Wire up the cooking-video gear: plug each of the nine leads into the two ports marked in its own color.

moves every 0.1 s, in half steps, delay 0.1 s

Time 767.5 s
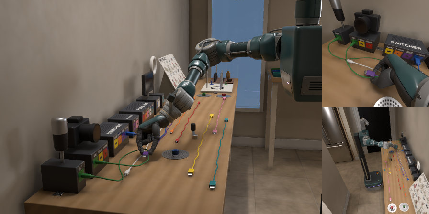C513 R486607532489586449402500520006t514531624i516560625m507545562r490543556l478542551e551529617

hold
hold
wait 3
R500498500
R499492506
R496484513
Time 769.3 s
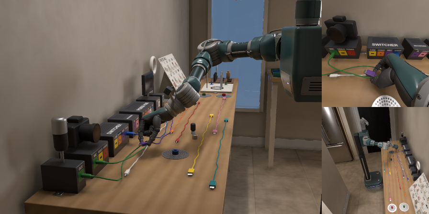C513 R485601542471584455416500555007t514531624i516560625m507545562r490543556l478542551e553530619

R508500509500532500500e486510482
R506500509498534502500e486510482
R506500509498534502500
R506498509500534500500
R506494511500532500500
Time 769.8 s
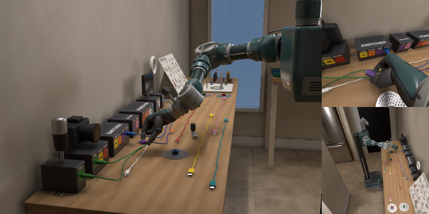C513 R486601545458584465436500576007t516531625i516560625m507545562r490543556l478542551e550533615

R507488513502532500500
R507480517502534498500t500518494i502485495
R508472519503534495500t500522493i503482494
R509468523503534495500t499526491i503480492
R509464527503532493500t499531489i504478491
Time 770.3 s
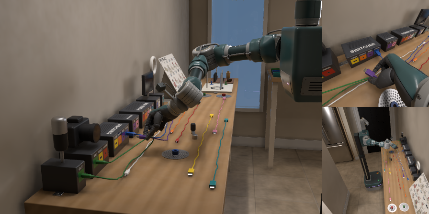C513 R486597549452585478459501591009t520528626i516557625m507545562r490543556l478542551e547534610

R508464529503534493500t499536486i505477489e487472488
R505464534503534493500t498541484i505476488e485458485
R497468527501534496500e481456477
R487474519501532496500t499534486i505476488e480462471
R478482514501532496500t498530488i504478490e482478471
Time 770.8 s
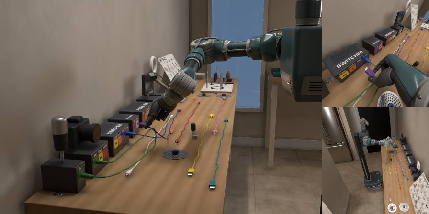C513 R487589557451587493488501599005t520531625i516557625m507545562r490543556l478542551e544527607

R470486514500532498500t498532487i505475488e482478469
R469492516500534498500t498529488i504477489e481482465
R469494516500532500500t500531487i505474487e480486463
R472500514500528500500t501534485i505471485e483492467
R478514511500524500500e483496467
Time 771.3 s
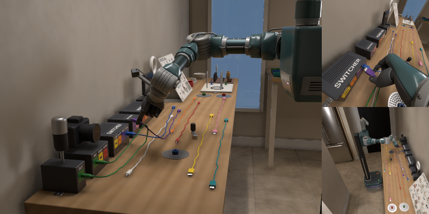C513 R479587561453588507516501599005t518532625i516559625m507545562r490543556l478542551e539521599

R485530507500518500500e488506472
R495548503500510500500
R502558500t502531487i505474487
R504554499500502500500t501523492i503480492
R504540497t501517495i502486495
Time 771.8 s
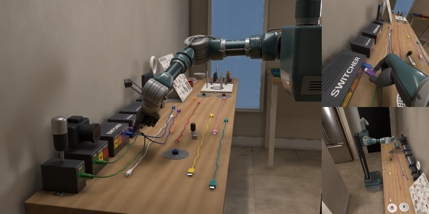C513 R476597563454588512526501596005t518532625i516559625m507545562r490543556l478542551e537524593

R504526497
R504512497
hold
R502500498
hold
hold
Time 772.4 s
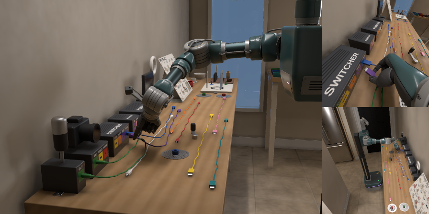C513 R477602563454588512527501596006t518532625i516559626m507545562r490543556l478542551e536528591

hold
hold
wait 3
Rt502518495
hold
hold
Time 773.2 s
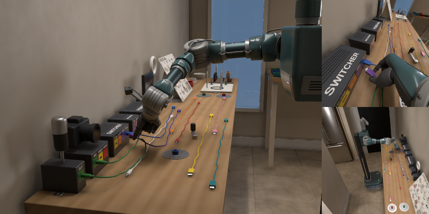C513 R476602562454588512527501596006t518532625i516559626m507545562r490543556l478542551e536528591

hold
hold
hold
hold
hold
